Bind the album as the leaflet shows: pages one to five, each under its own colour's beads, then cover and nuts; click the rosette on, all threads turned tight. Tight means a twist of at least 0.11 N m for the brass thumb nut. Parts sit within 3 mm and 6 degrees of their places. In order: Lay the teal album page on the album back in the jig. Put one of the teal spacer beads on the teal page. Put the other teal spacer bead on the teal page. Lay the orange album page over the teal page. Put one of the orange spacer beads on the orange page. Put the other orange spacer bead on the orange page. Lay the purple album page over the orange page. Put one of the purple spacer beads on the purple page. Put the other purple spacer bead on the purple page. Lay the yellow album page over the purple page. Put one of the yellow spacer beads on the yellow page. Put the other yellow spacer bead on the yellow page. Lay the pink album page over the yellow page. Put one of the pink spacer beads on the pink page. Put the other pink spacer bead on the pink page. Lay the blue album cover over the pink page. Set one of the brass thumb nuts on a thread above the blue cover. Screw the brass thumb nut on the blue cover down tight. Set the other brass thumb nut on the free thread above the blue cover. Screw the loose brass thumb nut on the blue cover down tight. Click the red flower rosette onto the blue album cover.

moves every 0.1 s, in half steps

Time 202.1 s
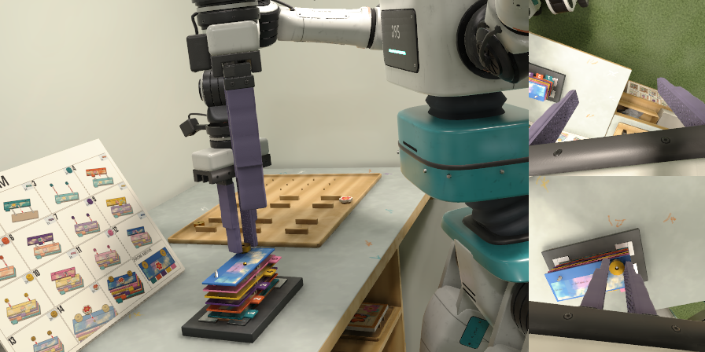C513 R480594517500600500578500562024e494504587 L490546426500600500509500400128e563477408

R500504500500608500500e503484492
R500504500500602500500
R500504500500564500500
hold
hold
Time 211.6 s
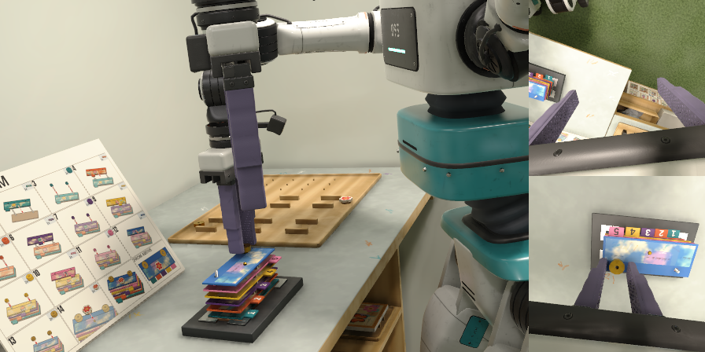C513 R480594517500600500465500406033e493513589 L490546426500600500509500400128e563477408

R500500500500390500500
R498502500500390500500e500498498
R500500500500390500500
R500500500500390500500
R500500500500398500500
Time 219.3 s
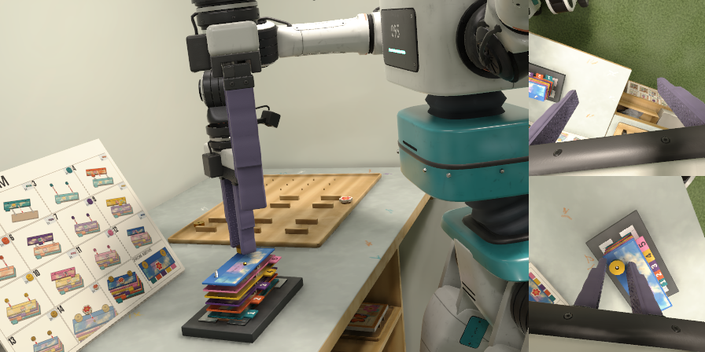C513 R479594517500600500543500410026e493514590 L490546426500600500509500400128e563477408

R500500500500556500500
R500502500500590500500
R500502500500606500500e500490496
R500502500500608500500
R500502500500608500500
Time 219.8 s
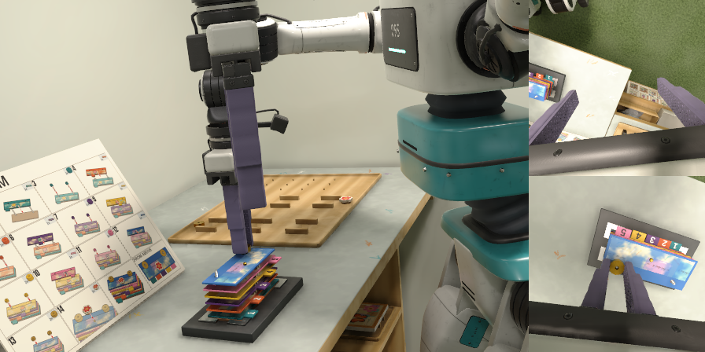C513 R480594517500600500465500406023e493512589 L490546426500600500509500400128e563477408

R500502500500608500500
R500504500500610500500
R500504500500610500500
R500504500500608500500
R500504500500608500500
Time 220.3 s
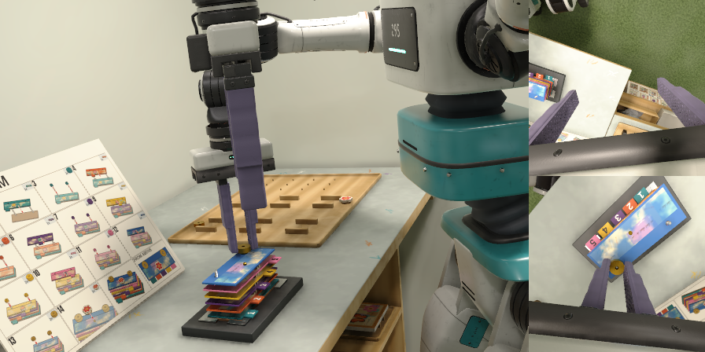C513 R480594517500600500402500482023e493512589 L490546426500600500509500400128e563477408

R500504500500608500500e500490494
R500504500500608500500
R500504500500608500500
R498504500500608500500
R498504500500608500500
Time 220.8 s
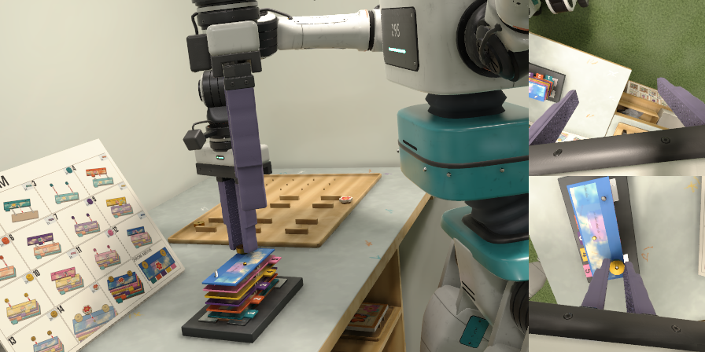C513 R480594517500600500433500575023e493509589 L490546426500600500509500400128e563477408

R498504500500610500500
R498504500500610500500
R498504500500610500500e502484496
R498504500502610500500
R498504500502602500500
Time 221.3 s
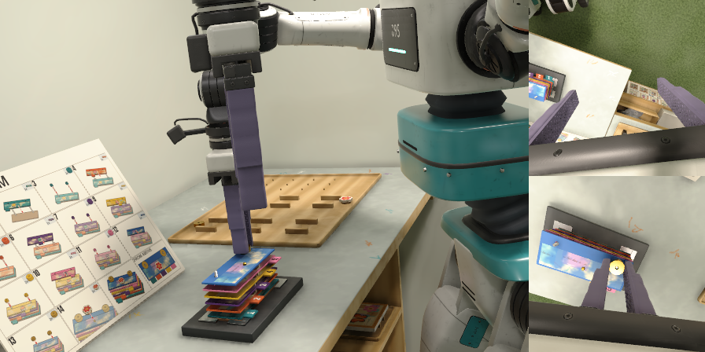C513 R480594517501600500529500596023e494506588 L490546426500600500509500400128e563477408

R498504500500566500500
hold
hold
hold
R498504500500536502500
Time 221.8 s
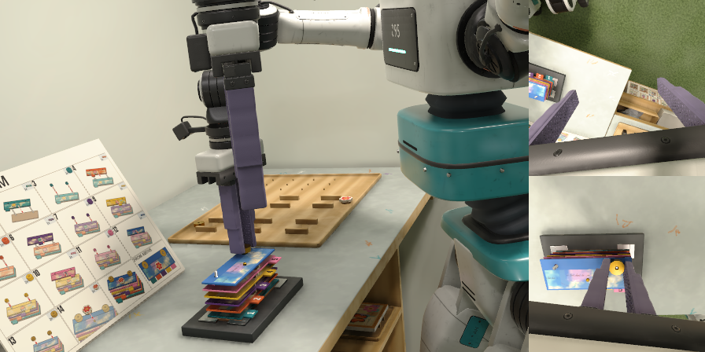C513 R480594517501600500555500584023e494506588 L490546426500600500509500400128e563477408

R498504500500562502500
R500504500500546500500
hold
hold
R500502500500502500510
R500502500500502500509
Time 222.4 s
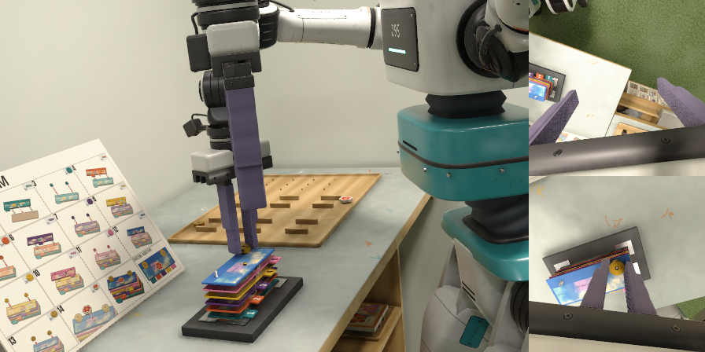C513 R480594517500600499577500564024e494505588 L490546426500600500509500400128e563477408

hold
hold
hold
hold
R498496502
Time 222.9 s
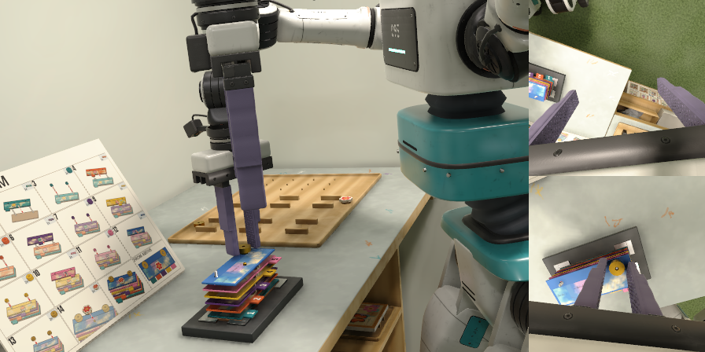C513 R480595517500600500577500563033e494505587 L490546426500600500509500400128e563477408

R495478512
R492464525
R484474553
R476492580
R471508596500502500500
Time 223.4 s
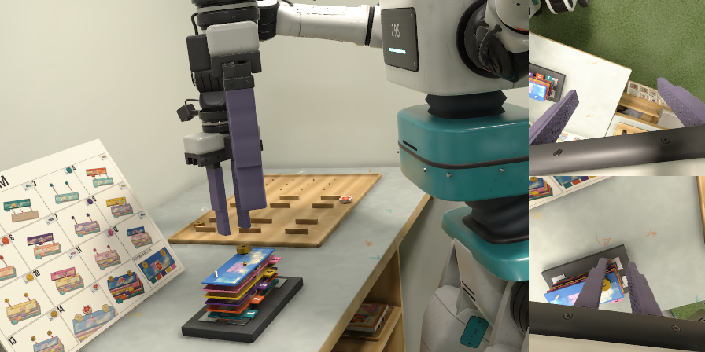C513 R475589531500600499578501563033e495502599 L490546426500600500509500400128e563477408

R471516596
R473518596
R473518596502502498500
R471518596
R471518596
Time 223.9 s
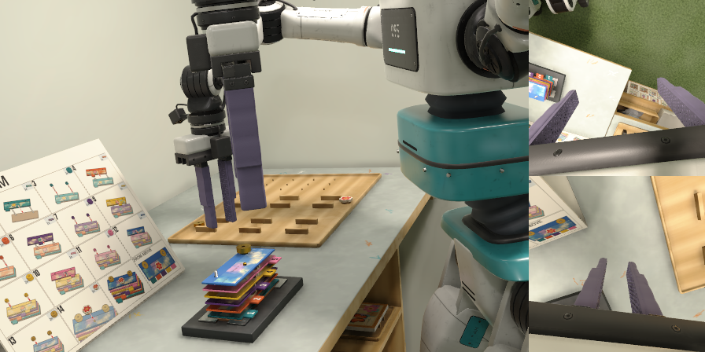C513 R467594557500600499579500562033e499504620 L490546426500600500509500400128e563477408

R471516596
R471518596500502500500e526506554
R471518596
R471516596502502502500
R471518596
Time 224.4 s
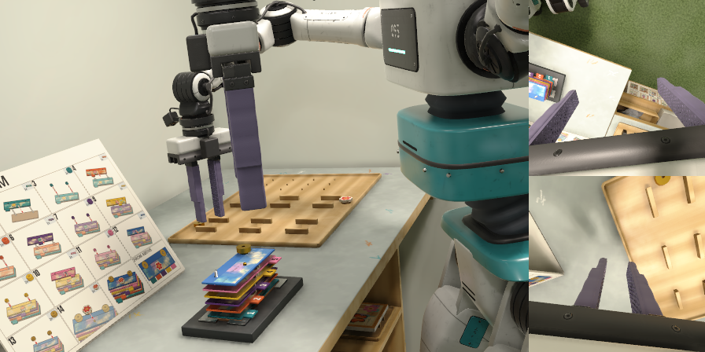C513 R459599584500600500579500561033e507507636 L490546426500600500509500400128e563477408

R471518596500502500500
R471518596
R471516594502502500500
R473516588
R476514580
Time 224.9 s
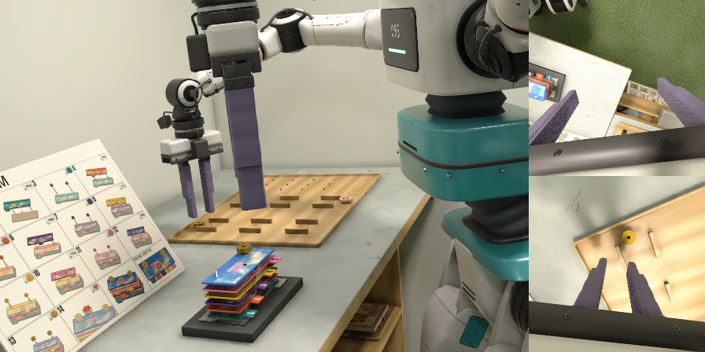C513 R451604610501600500580500560033e513512644 L490546426500600500509500400128e563477408

R479510565
R487508545e504502504
R492504523e504496502
hold
R500500500500502500500
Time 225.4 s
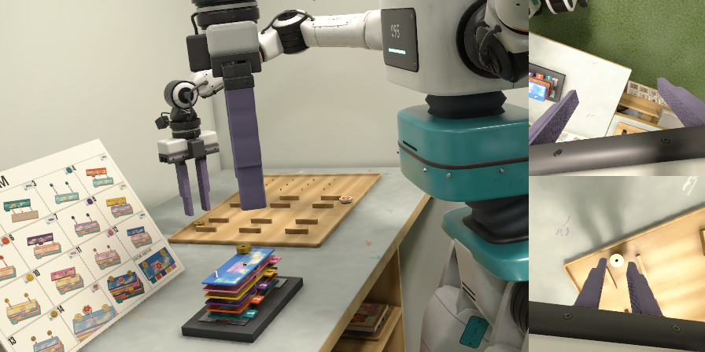C513 R449605618500600500580500560033e514513646 L490546426500600500509500400128e563477408

hold
R500502498500500500500
R500510500500492500500
R500518502500486500500
R498522502500484500500
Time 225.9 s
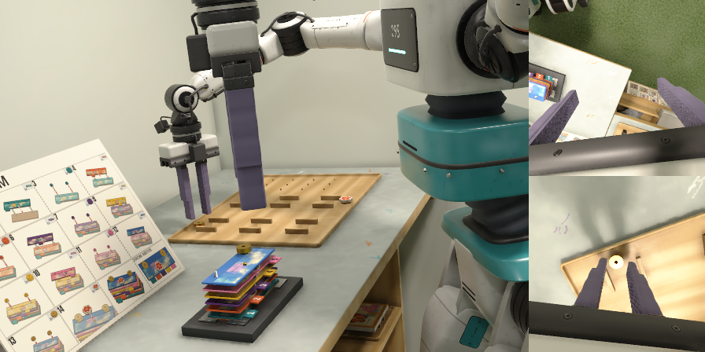C513 R449608618500600500576500565033e514514645 L490546426500600500509500400128e563477408

R498520502500484500500
R500518500
R500518500500496500500
R500518500
R500518500
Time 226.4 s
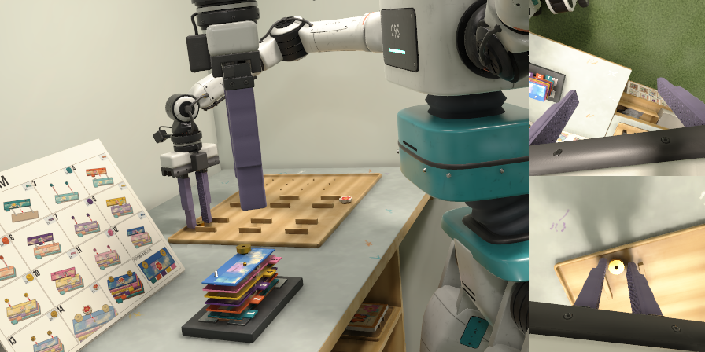C513 R449613618501600500572500569033e513516644 L490546426500600500509500400128e563477408

hold
hold
R500500500
hold
R500500500500500500486
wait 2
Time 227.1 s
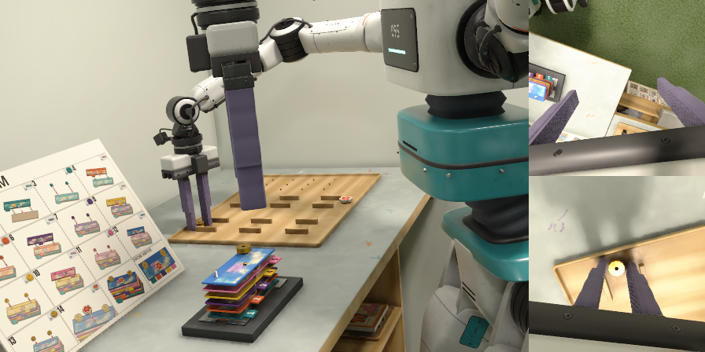C513 R449614618501600500572500569030e512517644 L490546426500600500509500400128e563477408

hold
hold
hold
R500496500
R501474492
R504452478
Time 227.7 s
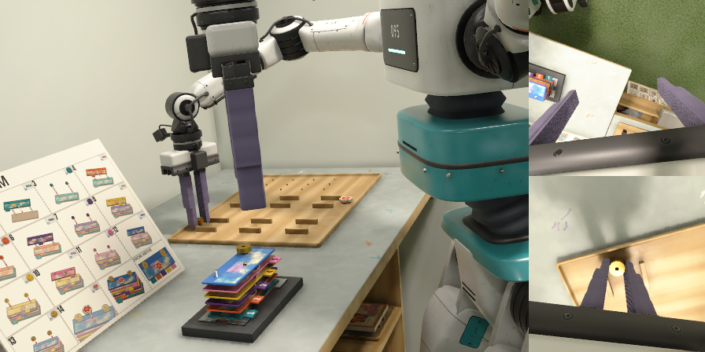C513 R449610617500600500572500569024e513516645 L490546426500600500509500400128e563477408

R510452447
R514462417
R516472399
R518478395e471482462
R518482395e471480458
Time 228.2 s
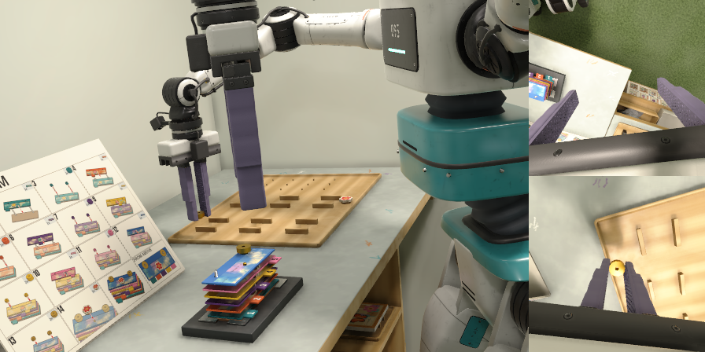C513 R453601593500600500572500569024e509510639 L490546426500600500509500400128e563477408

R518482397
R518482397
R518480395
R518482395
R518482395
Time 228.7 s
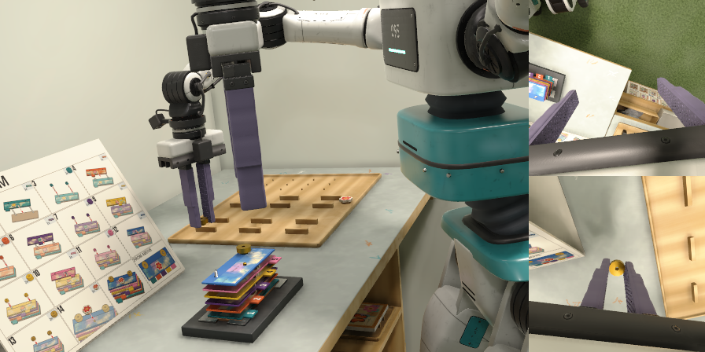C513 R458596564500600500572500569024e500507624 L490546426500600500509500400128e563477408

R516482397
R516482397e478488424
R518482395
R518482397
R518484397
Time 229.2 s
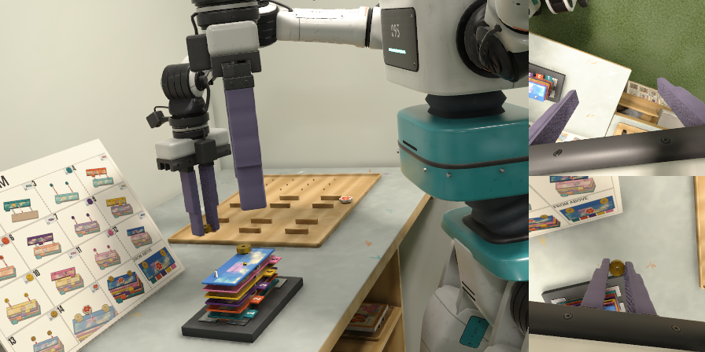C513 R463591535501600500572499569024e495505603 L490546426500600500509500400128e563477408

R516482395
R518482395
R518482397
R516484397
R516488399
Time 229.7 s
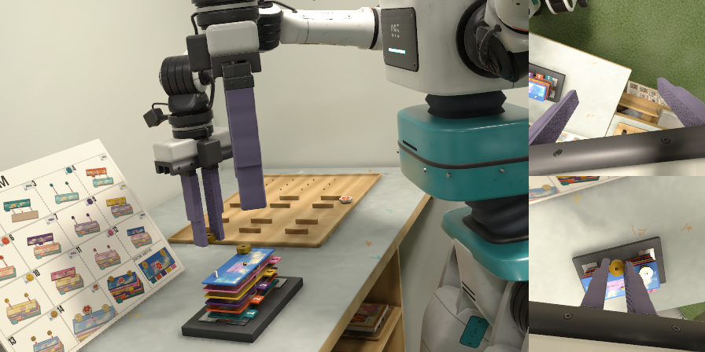C513 R467587507501600500572499569024e495506577 L490546426500600500509500400128e563477408

R515500409
R514514427
R507524458
R501526486
R498516500
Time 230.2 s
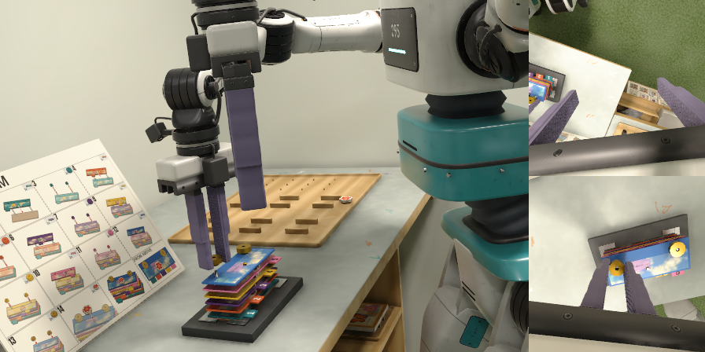C513 R470591494501600500572500569024e500511561 L490546426500600500509500400128e563477408

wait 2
R500500500
hold
R500504500
R500510500
R500512500
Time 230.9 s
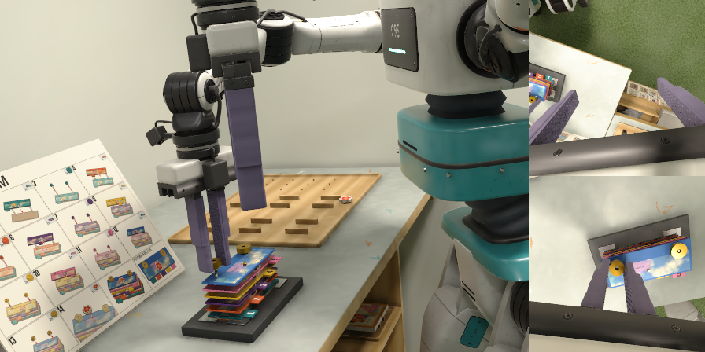C513 R470592494501600500572500569024e500512561 L490546426500600500509500400128e563477408

R500512500
R500512500
R500510500
hold
hold
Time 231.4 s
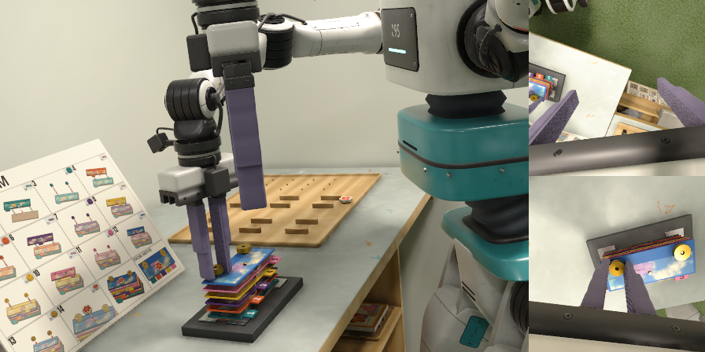C513 R470595494501600500572500569024e500513561 L490546426500600500509500400128e563477408

R500502500500500500510
hold
hold
hold
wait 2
R500496500500496500500
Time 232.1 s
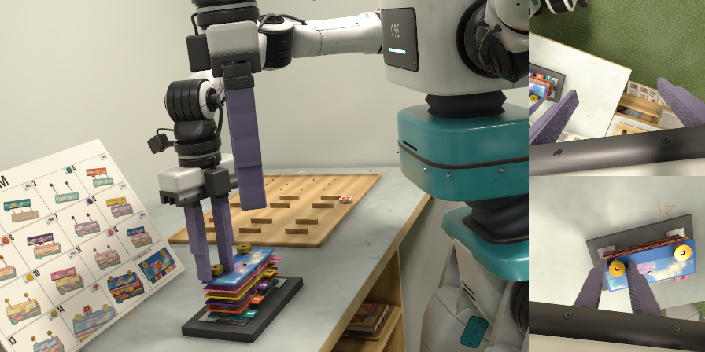C513 R470595494501600500572500570034e500513561 L490546426500600500509500400128e563477408

R498492500500486500500
R498490500500460502500
R498494500500424502500
R500498500500400500500
R500500502500396500500
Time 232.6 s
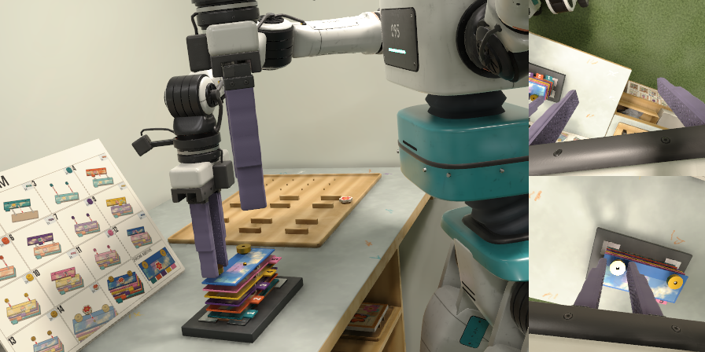C513 R470593494500600500518500598034e500513561 L490546426500600500509500400128e563477408

R500500502500396500500
R500500500500396500500
R500502498500396500500
R500502498500396500500
R500500500500396500500
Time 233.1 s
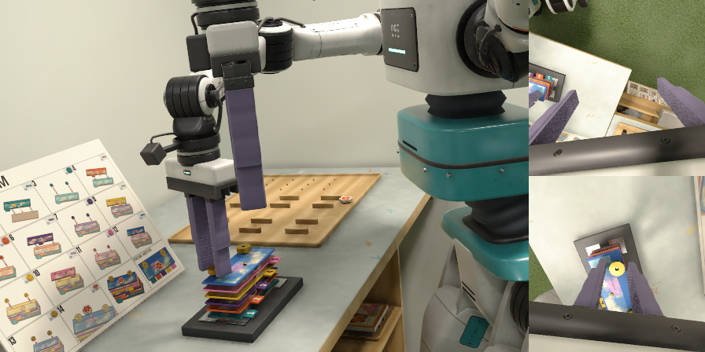C513 R470594494500600500428500569034e499515562 L490546426500600500509500400128e563477408

R500500500500398500500
R500500500500398500500
R500500500500396500500
R500500500500396500500
R500500500500396500500
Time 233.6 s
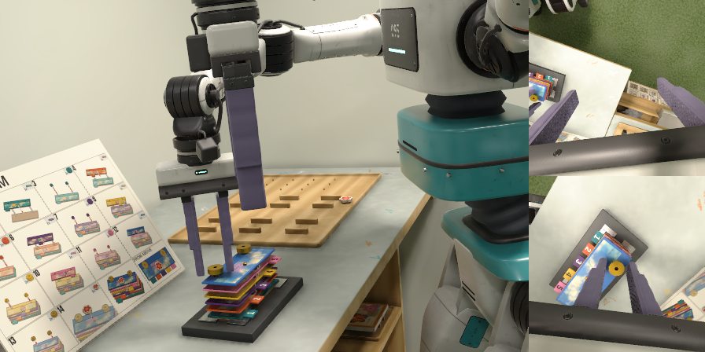C513 R470594494500600500402500478034e499516562 L490546426500600500509500400128e563477408

R500500500500398500500
R500500500500398500500
R500500500500396500500
R500500500500396500500
R500500500500396500500
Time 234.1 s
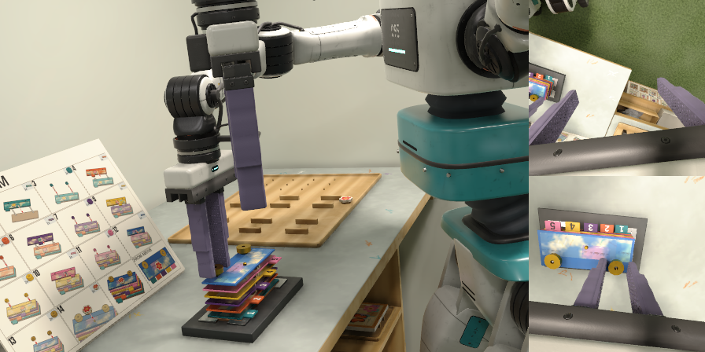C513 R470594494500600500464500407034e499517562 L490546426500600500509500400128e563477408

R500500500500396500500
R500500500500398500500
R500500500500398500500
R500500500500396500500
R500500500500396500500
